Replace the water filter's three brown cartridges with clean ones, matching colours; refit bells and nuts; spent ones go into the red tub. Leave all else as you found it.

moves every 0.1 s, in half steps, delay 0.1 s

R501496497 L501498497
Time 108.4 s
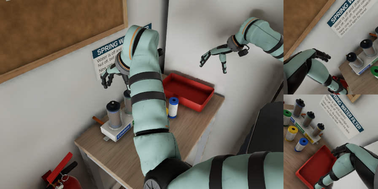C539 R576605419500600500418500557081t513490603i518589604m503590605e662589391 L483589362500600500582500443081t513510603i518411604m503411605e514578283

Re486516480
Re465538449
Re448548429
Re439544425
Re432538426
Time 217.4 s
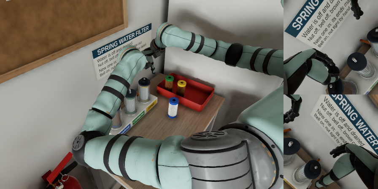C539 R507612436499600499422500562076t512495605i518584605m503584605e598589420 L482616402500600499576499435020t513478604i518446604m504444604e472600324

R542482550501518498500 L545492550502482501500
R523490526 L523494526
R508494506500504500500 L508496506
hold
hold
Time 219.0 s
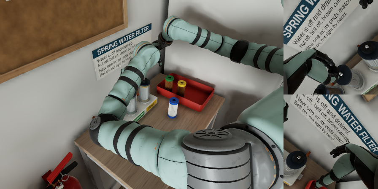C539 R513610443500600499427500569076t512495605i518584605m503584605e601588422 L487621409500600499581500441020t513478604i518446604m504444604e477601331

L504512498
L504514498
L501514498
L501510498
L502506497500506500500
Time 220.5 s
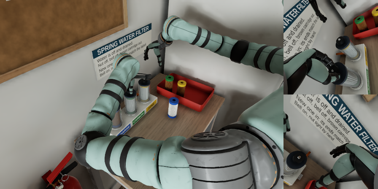C539 R513610443500600499427500569076t512495605i518584605m503584605e601588422 L488625409500600500514500401020t515478604i517446605m504445604e470603318

L490496520t501500500i501499500m500499500
L477496523500496500500t500499500i501497500m500497500
R500500503 L467498523500490500500t498496500i500496501m500496501
L471500528502490501500t497492499i500496500m500496500
L485500536502490501500t498491499i500494501m500494501
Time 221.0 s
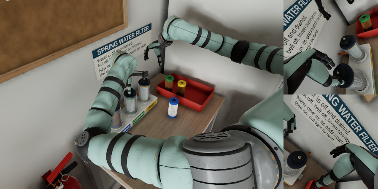C539 R513610442500600500427500569076t512495605i518584605m503584605e601588422 L482625413500600500518500402038t515494605i518444605m504443604e471601322

L507498536500488500500t501495499i500490501m500490501
L526494528502488501500t501498499m500492501
L537494508502490501500i500494500
L537494491502490501500t501502500
L527496475500490500500t501504500m500499500
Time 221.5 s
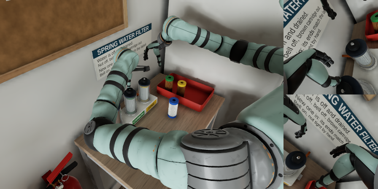C539 R513610443500600499427500569076t512495605i518584605m503584605e601588422 L486625420500600500528500404038t513484604i518433605m504433605e475601328

L514498465500490500500t500506501
L494500462500488500500t499508501
L477500464500488500500t496509501
L464498477500490500500t494508500
L456500494500490500500t491504500
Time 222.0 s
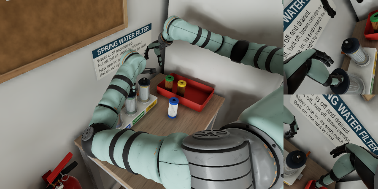C539 R514610443500600499427500569076t512495605i518584605m503584605e601588422 L486625412500600500538500407046t519492605i518433605m504433605e472602322

L462500513500490500500t491499500
L476498527500490500500t494495500
L500496533500490500500t498493500
L517496531502490501500t500494500
L531496516500490503500t503495500
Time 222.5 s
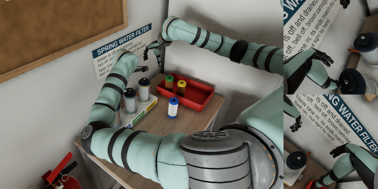C539 R513610443500600499427500569076t512495605i518584605m503584605e601588422 L480626418501600500546500411046t506492604i518433605m504433605e474601327

L538496499502490501500t506497500
L535496484500490500500t508502501
L526498470500490500500t508507501
L509500459500490500500t505511501
L487500457500488500500t500513501
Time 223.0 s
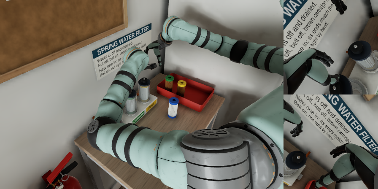C539 R513610443500600499427500569076t512495605i518584605m503584605e602588422 L487626416500600500554500416035t517480604i518433605m504433605e475603327

L469500468500488500500t496512501
L459500484499490502500t492508500
L459500504499490502500t491501500
L468498521500490500500t491495500
L488498531500490500500t495491500
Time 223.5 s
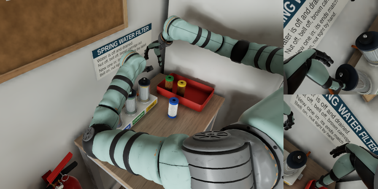C539 R513610442500600499427500569076t512495605i518584605m503584605e601588422 L479626412500600500563500422054t512499604i518433605m504433605e474602325

L508498532500490500500t500490500
L526496522502490501500t504490501
L537496511502490501500t507493501
L539498492500488500500t509498501
L532498474500488500500t508504501
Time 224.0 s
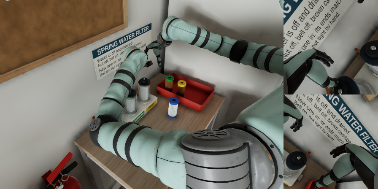C539 R513610443500600499427500569076t512495605i518584605m503584605e601588422 L482626418501600500570500428036t508481604i518433605m504433605e478602332

L518498461500490503500t505509501
L499500456500490503500t501512501
L478500460500490500500t496512501
L462500471498490499500t492509500
L456498491498490499500t491503500
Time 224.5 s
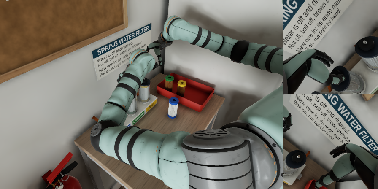C539 R514610443500600499427500569076t512495605i518584605m503584605e601588422 L483626410500600501577500436049t521494605i518433605m504433605e476605327

L459498514500490500500t491496500
L477498530499490502500t494492500
L499498537499490502500t498490500
L521496532502488501500t501492500
L538496519502488501500t504494500
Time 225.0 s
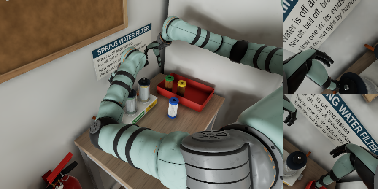C539 R513610443500600499427500569076t512495605i518584605m503584605e601588422 L476626416501600500583499444045t506490604i518432605m504433605e479602333

L544496499502490501500t506498500
L540496478502490501500t506502500
L525498461500490500500t504507501
L513500454500490500500t500510501
L513500460t494513502
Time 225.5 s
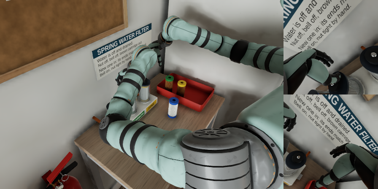C539 R513610443500600499427500569076t512495605i518584605m503584605e602588422 L484626413500600501588500452033t521478603i518432605m504433605e482606333

L518498471t490516502
L513496480t489514501
Lt495504500
Lt499498500
Lt501495500
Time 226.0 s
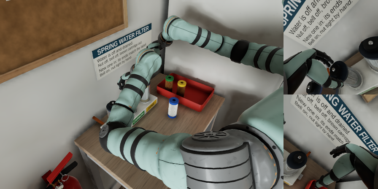C539 R513610442500600499427500569076t512495605i518584605m503584605e601588422 L487626408500600501589500454049t512494605i518433605m504433605e482608332

hold
hold
L504496495
L504496495
hold
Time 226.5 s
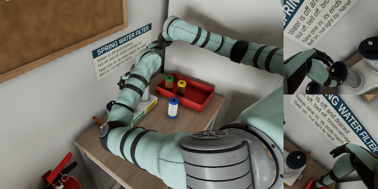C539 R513610443500600499427500569076t512495605i518584605m503584605e601588422 L487626408500600501588500453044t513489605i518432605m504433605e482609332

hold
L501498498500498500500t500498500i499503500m500503500
L501496498500496500500t500492500i499508500m500508500
L502496497500498500500t500489500i500512500m500512500
L502496497500502500500t500489500i500508500m500510500
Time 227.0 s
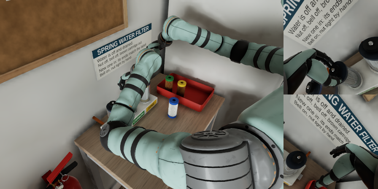C539 R513610443500600499427500569076t512495605i518584605m503584605e601588422 L487626409500600500589500455031t513483605i518440605m504440605e483609332

Lt501490498i500506499m500503499
L502496497500508500500t502480493i499513496m500505498
L504496498500538500500t504468485i499522491m500509495
L501496498500570500500t504467484i499524490m500511496
L501496498500584500500t503466483i500528488m501512495
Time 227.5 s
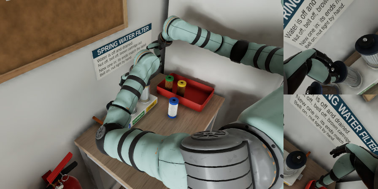C539 R513610443500600499427500569076t512495605i518584605m503584605e601588422 L487626408500600500573500431020t516476604i515442605m503445604e478607326

L503496500500580500500t500466483m501512496
L504494501501550498500t496468484i503527489m501510496
L507494501501518498500t493470486i502525491m501508497
Lt491473488i501522492m501507497
L506494499500502500500t490477491i501519494m501505498
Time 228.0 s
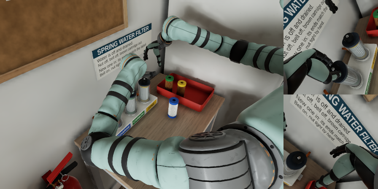C539 R513610443500600499427500569076t512495605i518584605m503584605e601588422 L487626408500600500542500409019t519476604i516442605m503446604e473606320

Lt489480493i502517495
Lt489483494i501515496m501505499
R499496494500498500500 Lt494488496i500511497m501503499
R485496473500490500500 L502496497500498500500t498495499i499503499m500501499
R468496450500482500500 Lt501500500i499499500m500500499
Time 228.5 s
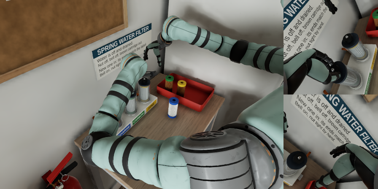C539 R510610439500600499424500565076t512495605i518584605m503584605e600588422 L487626409500600500543500410021t518477604i518442605m502444605e473606320

R453496431503478500500 Lt501501500i499498500m500499500
R444496419502474501500 L500492497500504500500t500501500i500498500m500499500
R449496428500476500500 L499472494t500502500i500498500m500498500
R463496446500480500500 L496454489500504500500t499506500i500495500m500495500
R482496471 L484460472500508500500t496511500i500490500m501490500
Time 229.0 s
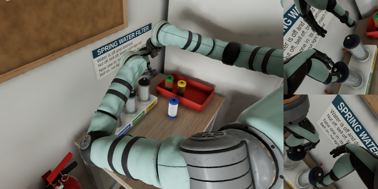C539 R498610423501600500413500549076t512495605i518584605m503584605e589587416 L486621407500600500540500408028t519480604i517438606m502441605e472604320

R497498490 L468478453500512500500t495509500i500493500
L455490435500518500500i500497500
L449494425500520500500t497502500
L453496433497518500500
R504496498 L465498450497514500500
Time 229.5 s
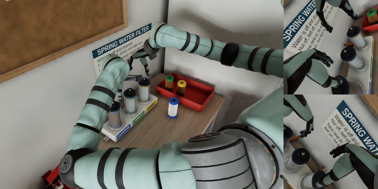C539 R497610421500600500412500548076t512495605i518584605m503584605e589588415 L473618390500600500524500403044t513489604i517432606m503433605e464602302

L484498472
L497496490500502500500
hold
hold
hold
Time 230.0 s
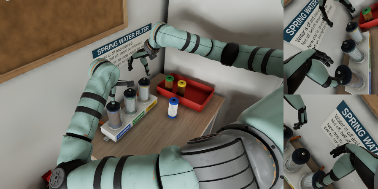C539 R497610422500600500412500548076t512495605i518584605m503584605e589588415 L471618388500600500522500403044t513489604i517432606m503433605e463602297

hold
L503520502t500494500i500505500m500505501
L503540502499500502500t500488500i500511500m500511501
L504534501t500488500i500512500m500512500
L504520501t500495499i500504499m500502499
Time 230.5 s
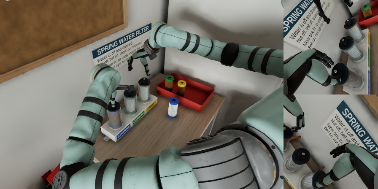C539 R497610422500600500412500548076t512495605i518584605m503584605e589588415 L471625388500600500522500403025t513480605i517442606m503443605e465605297

L503508500500500500500t501483496i500511497m500505498
Lt503470488i500518493m501508496
L503498500500492500500t504463483i499523491m501512496e505508506
L502498501500480500500t504465483
L502498501500452500500t504465482i499524490m500513495
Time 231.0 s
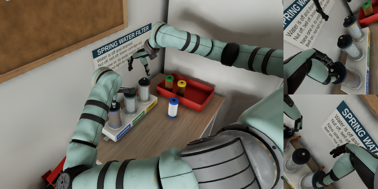C539 R497610422500600500412500548076t512495605i518584605m503584605e589588415 L472626388500600500529500404020t514477604i516444604m504444604e466607297

L500498500500424500500t503466483i501523491
L500498500500410500500t502468485i501522492m501512496
L501498498499408502500t501471487i500520492m501511496e517502563
L501498498499408502500t500474490i500518494m501509497
L503498500499414502500t500477492i501516495e503464565
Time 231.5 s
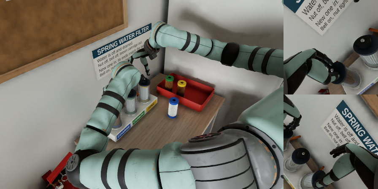C539 R497610422500600500412500548076t512495605i518584605m503584605e589587415 L471626388501600500589499455020t514476604i516444605m503444605e469606310

L502498497500448503500t499480493i501514496m500508498
L502498497499482502500t501481493i500513496m500508497
Lt501482495i499511497m500507498
Lt501482494m501508497
L500498497t501485495i499510497m501506498
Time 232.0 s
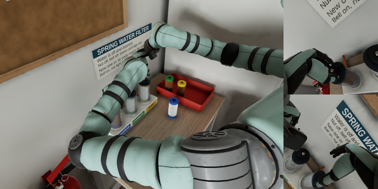C539 R497610422500600500412500548076t512495605i518584605m503584605e589588415 L471626388500600500597500477021t512477604i518444605m503443605e468600316

L488498499t500495498i500503499m500502499e495492496
L475500503t500500499i500499500m499499500e492484494
L474498518500506500500t500499500i500497501m499497501e499494504
L477498530500510500500t500495500i500495501m500496501
L470500530502512501500t501492499i500496500m500496500
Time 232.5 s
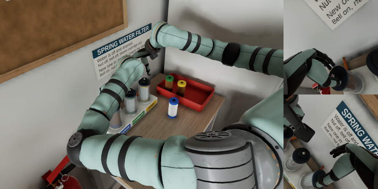C539 R498610421500600500412500548076t512495605i518584605m503584605e589588415 L468626392501600499597499474036t512490605i518443605m503442605e467599317

L464500517502514501500t500493499i500494500m500494500
L467498497502514501500t498499499i500491500m500491500
L476494479502514501500t499504500m500494500
L492492468500512500500
L507494465500512500500t500504500
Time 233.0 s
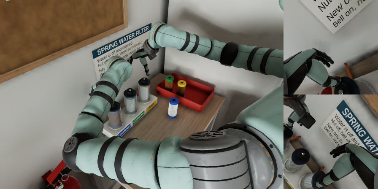C539 R497610421500600500412500548076t512495605i518584605m503584605e589588415 L460626390500600500592500462039t514484604i518433605m503433605e465599311

L522496474500512500500
L535498487500512500500t499507501
L540498503500512500500t500508501
L541498519500512500500t502509501
L529496535500512500500t506507500e517516531
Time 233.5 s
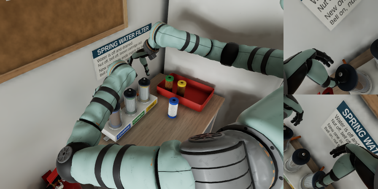C539 R497610421500600500412500548076t512495605i518584605m503584605e589588415 L466626389500600500588500452045t506491604i518433605m503433605e465600308

L513496543500512500500t509503500e517514533
L493496538500512500500t509497501e510504523
L476496527500512500500t507493501
L469496507501512498500t503492500
L470496487501512498500t501493500
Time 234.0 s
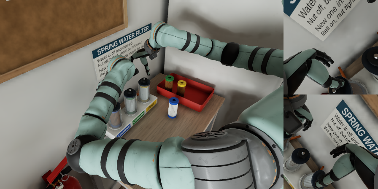C539 R497610422500600500412500548076t512495605i518584605m503584605e589588415 L464626397500600499582499442046t518492605i518433605m503433605e466601312

L481496473502512501500t498495500
L497496465502512501500t495498500
L516498467500512500500t493501500
L530498475500514500500t493506500
L540498491500514500500t496511501
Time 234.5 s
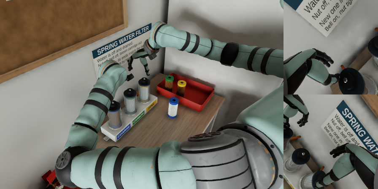C539 R497610422500600500412500548076t512495605i518584605m503584605e589588415 L463626390500600500574500433034t511479603i518433605m503433605e464601303

L545498507500512500500t499513501
L539496525500512500500t503512501
L526496538500512500500t509507501
L507496541500512500500t511500501
L487498536500512500500t510493501
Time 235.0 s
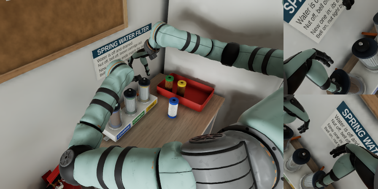C539 R497610422500600500412500548076t512495605i518584605m503584605e589588415 L469626396500600500566500425055t511500604i518433605m503433605e466601308

L471498518500512500500t506490500
L467498497500512500500t502488500
L475496480500512500500t498490500
L486496466502512501500t495494500
L504496462503512500500t493499500
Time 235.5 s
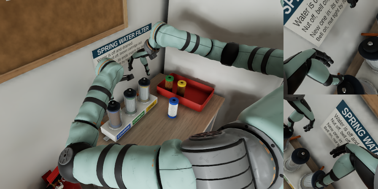C539 R497610422500600500412500548076t512495605i518584605m503584605e589588415 L463625396500600500557500418037t520482604i518433605m503433605e464600305

L521498466500512500500t491504500
L536500480498514499500t493510501
L546500495498514499500t497513501
L545498514500512500500t502513502
L537496531500512500500t508510501
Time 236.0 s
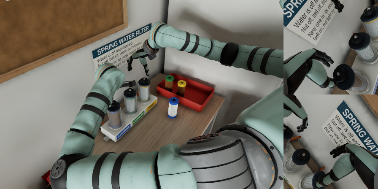C539 R497610421500600500412500548076t512495605i518584605m503584605e589588415 L470626392500600500546500411050t502495603i518433605m503433605e463601301

L519496540500512500500t512502501
L499498540500512500500t513494501
L478500528501512498500t507490501
L466500512501512498500t502489500
L469498488500512500500t498490500
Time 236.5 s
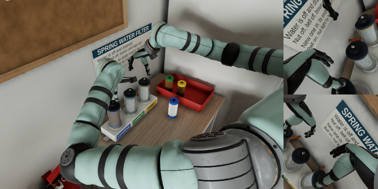C539 R497610422500600500412500548076t512495605i518584605m503584605e589588415 L468626400500600499536499407047t521492605i518433605m503433605e465601307

L476496472502512501500t495494500
L494496462502512501500t493498500
L513498460500512500500t492503500
L530500470500512500500t495506501
L541498483500512500500t499507501
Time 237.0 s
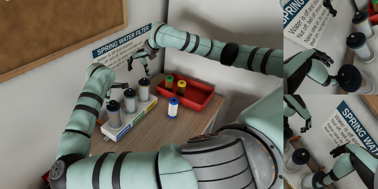C539 R497610421500600500412500548076t512495605i518584605m503584605e589588415 L466626392500600500526500403040t509485604i518433605m503433605e463600298

L538496484t502505501
L526494480t504502500
L511496486t503500500
hold
L502496497t501499500
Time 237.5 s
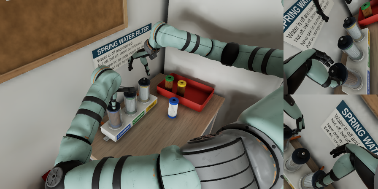C539 R497610422500600500412500548076t512495605i518584605m503584605e589588415 L471625388500600500523500403044t512490605i518433605m503433605e462600295

hold
Lt500497500i500503500m501503500
Lt500492500i500508500m501508500
L503498500500498500500t500488500i500512500m500512500
Lt500494500i500505500m500505500
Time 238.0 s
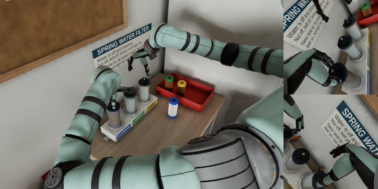C539 R497610422500600500412500548076t512495605i518584605m503584605e589588415 L471625388500600500523500403030t513483605i518440605m504440605e462600295

Lt501492498i499505499m500502499
L503496500500488500500t501484495i499510497m500504498
L503496500500468500500t502482494i499512496m500506498
L503496500499438502500t501483495i500512496e505504529
L503496500499412502500t502482495i500513496m500506498
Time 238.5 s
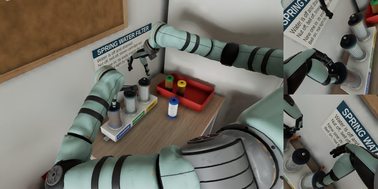C539 R497610421500600500412500548076t512495605i518584605m503584605e589588415 L471626388501600499548499412022t513478604i518443605m503443604e463600298

L504494501500402500500t502480494i499515496m500507498
L504494501500404503500t503477492i499516495m501508498
L503490500500426503500i499517495
L503484500499452502500i499517494
L503474500499466502500e496456535
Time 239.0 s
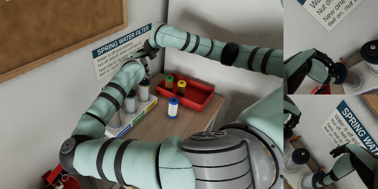C539 R497610422500600500412500548076t512495605i518584605m503584605e589588415 L471624388501600500595499468021t512477604i518443605m504444605e465596313

L502464497499474502500e489436527
L505458486500490500500e485436503
L505458474500508500500e482452478
L506476459498524499500e483486454
R499498494 L506494446498532499500e486516436
